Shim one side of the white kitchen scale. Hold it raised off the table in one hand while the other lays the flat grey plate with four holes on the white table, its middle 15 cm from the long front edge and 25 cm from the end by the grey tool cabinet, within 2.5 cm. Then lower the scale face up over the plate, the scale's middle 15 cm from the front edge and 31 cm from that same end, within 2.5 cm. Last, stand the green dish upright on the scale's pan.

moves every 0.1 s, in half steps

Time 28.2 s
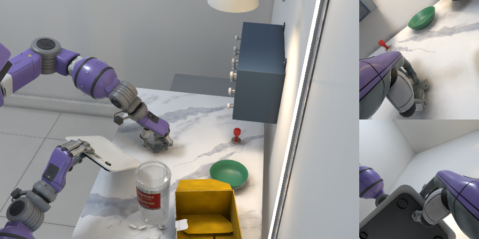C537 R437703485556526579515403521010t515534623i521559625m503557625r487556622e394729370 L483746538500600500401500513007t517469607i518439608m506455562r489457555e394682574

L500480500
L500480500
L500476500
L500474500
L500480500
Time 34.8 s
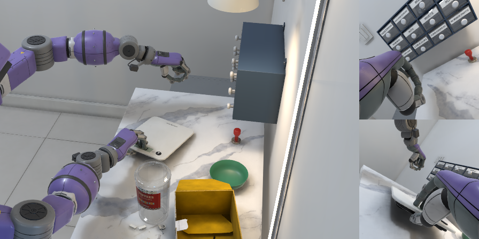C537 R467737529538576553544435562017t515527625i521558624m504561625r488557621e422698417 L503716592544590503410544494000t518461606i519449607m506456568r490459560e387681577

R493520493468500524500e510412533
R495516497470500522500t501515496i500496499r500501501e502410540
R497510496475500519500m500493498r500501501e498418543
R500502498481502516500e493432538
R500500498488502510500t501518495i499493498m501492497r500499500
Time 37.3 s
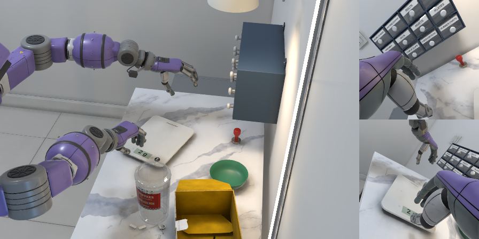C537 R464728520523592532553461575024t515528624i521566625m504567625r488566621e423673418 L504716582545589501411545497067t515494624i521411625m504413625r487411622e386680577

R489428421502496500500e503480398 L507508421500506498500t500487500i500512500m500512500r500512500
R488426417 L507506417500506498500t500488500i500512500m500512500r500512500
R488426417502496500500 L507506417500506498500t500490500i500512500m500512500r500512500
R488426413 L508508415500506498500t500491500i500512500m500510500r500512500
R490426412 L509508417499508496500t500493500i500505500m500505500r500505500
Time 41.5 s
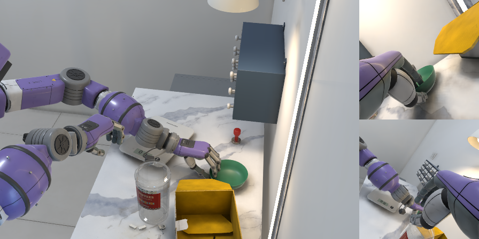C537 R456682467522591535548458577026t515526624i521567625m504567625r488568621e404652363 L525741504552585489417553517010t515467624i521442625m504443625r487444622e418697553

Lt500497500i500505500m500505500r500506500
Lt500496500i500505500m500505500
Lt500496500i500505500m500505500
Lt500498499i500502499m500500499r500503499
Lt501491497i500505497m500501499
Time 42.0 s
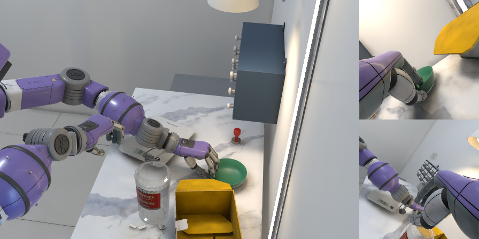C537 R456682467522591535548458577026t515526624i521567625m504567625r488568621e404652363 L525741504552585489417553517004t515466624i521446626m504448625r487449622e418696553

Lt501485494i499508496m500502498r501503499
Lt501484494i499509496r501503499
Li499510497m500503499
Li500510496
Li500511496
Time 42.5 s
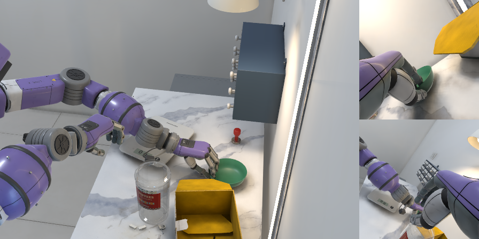C537 R456682467522591535548458577026t515526624i521567625m504567625r488568621e404652363 L525741504552585489417553517000t516463623i521446625m504450624r488450622e418697553

hold
Li499510496
L500492500
L500480500
L495468505e498474511
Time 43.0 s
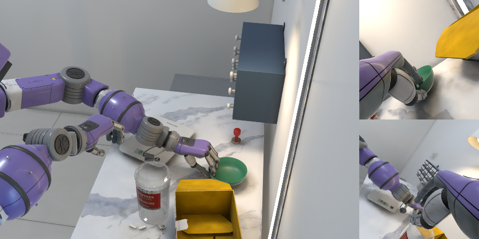C537 R456682467522591535548458577026t515526624i521567625m504567625r488568621e404652363 L525738504552585489417553517000t516463623i522447625m504450624r488450622e418696553

L486462513
L470460526
L453464541500498502500
L437472555501498504500
L430484560
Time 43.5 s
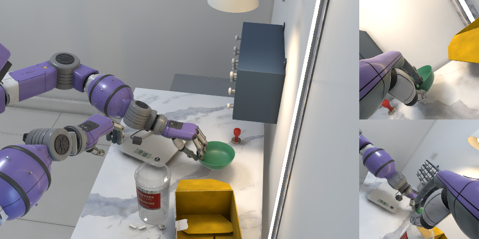C537 R456682467522591536548458577026t515526624i521567625m504567625r488568621e404652363 L516730512551585490416552516000t516463623i522447625m504450624r488450622e410689563

L426494563501500504500
L426498563501500504500
L426500563501498506500
L424500563
L425500565501498504500
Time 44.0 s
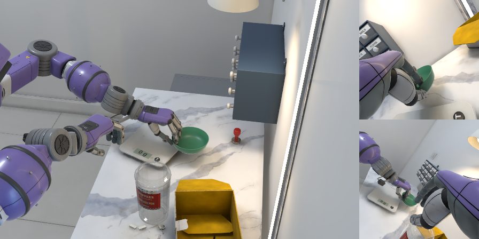C537 R456682467522591536548458577026t515526624i521567625m504567625r488568621e404652363 L495729530549587492414549516000t516463623i522447625m504450624r488450622e390685575

L424500563501500504500
L426500563501500504500
L424500563499498504500
L430502560499498504500e419482513
L439508554501500504500e428488508
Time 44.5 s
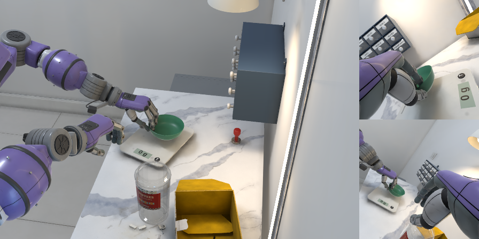C537 R456682467522591536548458577026t515526624i521567625m504567625r488568621e404653363 L476729546546588492413547515000t516463623i522447625m504450624r488450622e368679581

L456518539501500504500
L475532521t499486495r500504498
L493536503
L500528500
L500516500
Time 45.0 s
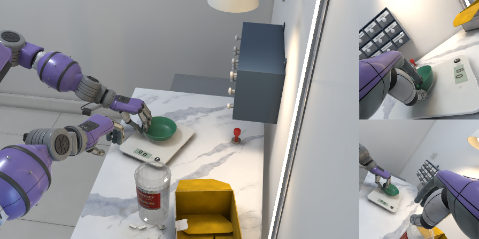C537 R456682467522591535548458577026t515526624i521567625m504567625r488568621e404652363 L472736550545589492412545515000t516464624i521447625m504450624r487450622e362680581

L500508500
hold
hold
hold
Lt500493498i499505498m500501499r501501499
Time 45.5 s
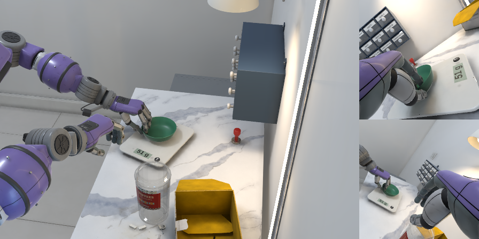C537 R456682467522591535548458577026t515526624i521567625m504567625r488568621e404652363 L472736550545589493412545515000t516464624i521447625m504451624r487450622e363680581

Lt501500500i500501500m500501500r500501500
Lt500501500i500499500m500499500r500499500
Lt500501500i500498500m500498500r500498500
Lt499501500i500498500m500497500r500497500
Lt500502500i500497500m500496500r500497500
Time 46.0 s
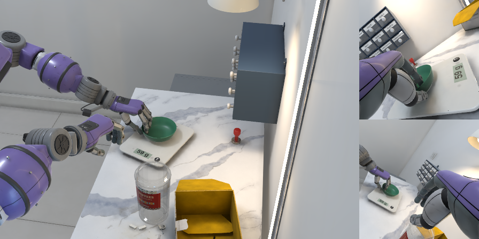C537 R456682467522591535548458577026t515526624i521567625m504567625r488568621e404652363 L472736550545589493412545515005t516466624i521444626m504448624r487448622e363680581

Lt499509500i500489500m500488501r500490500
Lm500487501r500485500
Lt499505500m500489501r500488500
Lt500500501
hold
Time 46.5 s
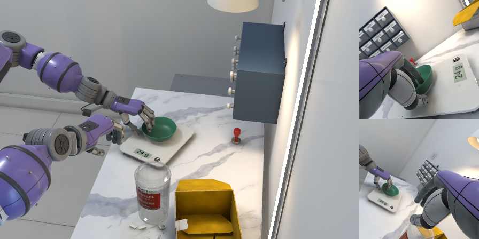C537 R456682467522591535548458577026t515526624i521567625m504567625r488568621e404652363 L472736550545589493412545515025t515474624i521434626m504434625r487434622e363680581

Lt500499500
L496490501
L488472502
L484454511
L486442523
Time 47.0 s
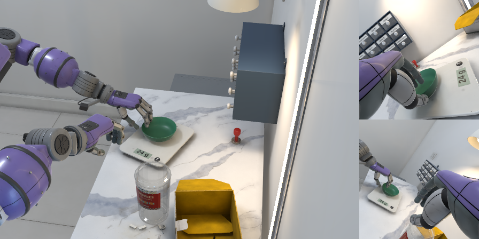C537 R456682467522591536548458577026t515526624i521567625m504567625r488568621e404652363 L470731551545589493412545515024t515473624i521433626m504434625r487433622e360678581

L490438534
L495438540
L498438543e490434490
L501444536e495436487
L502448534
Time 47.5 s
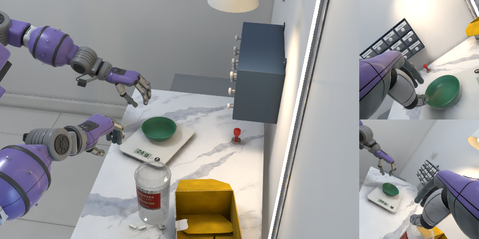C537 R456682467522591535548458577026t515526624i521567625m504567625r488568621e404652363 L469715561545589493412545515024t515473624i521433626m504434625r487433622e356662579

L502456530
L502456530
L499458529
L499462527
L500470520
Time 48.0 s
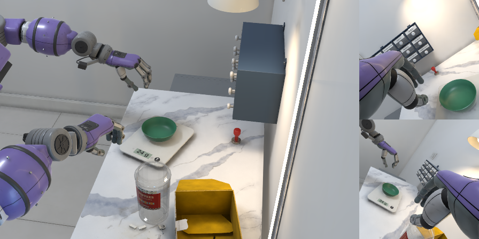C537 R456682467522591536548458577026t515526624i521567625m504567625r488568621e404653363 L469704568545589492412545515024t515473624i521433626m504434625r487433622e353664579

L500484512
hold
hold
L500500498
hold
hold
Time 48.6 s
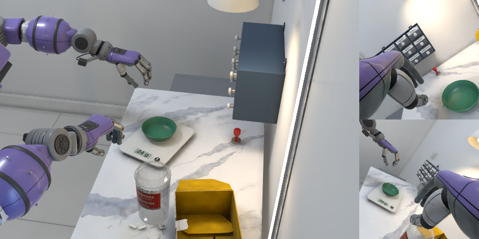C537 R456682467522591535548458577026t515526624i521567625m504567625r488568621e404653363 L469702569545589492412545515024t515473624i521433626m504434625r487433622e352665580

hold
hold
hold
hold
hold
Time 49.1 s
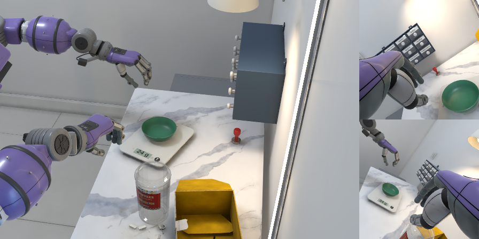C537 R456682467522591535548458577026t515526624i521567625m504567625r488568621e404652363 L469703569545589492412545515024t515473624i521433626m504434625r487433622e352665580

hold
hold
hold
hold
hold
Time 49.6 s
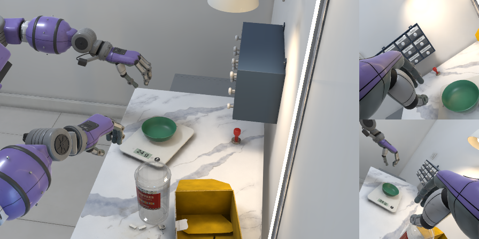C537 R456682467522591535548458577026t515526624i521567625m504567625r488568621e404652363 L469703569545589492412545515024t515473624i521433626m504434625r487433622e352665580

done
